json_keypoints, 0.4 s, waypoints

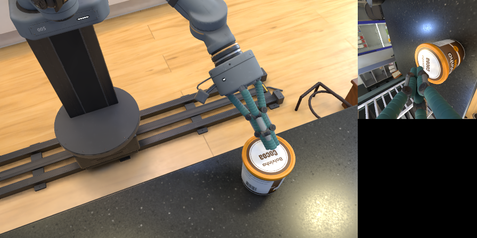R 795 402 151, 79 16 -59, -40 -59 -70, 2. Camera 1072 122 748, -56 16 -81, 35 93 -5
{"arm": {"points": [699.5, 382.7, 221.2, 798.9, 408.6, 158.3, 790.3, 395.6, 143.1]}}

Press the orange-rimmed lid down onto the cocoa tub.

{"arm": {"points": [705.1, 386.7, 198.8, 804.4, 412.2, 135.7, 796.5, 400.4, 121.7]}}
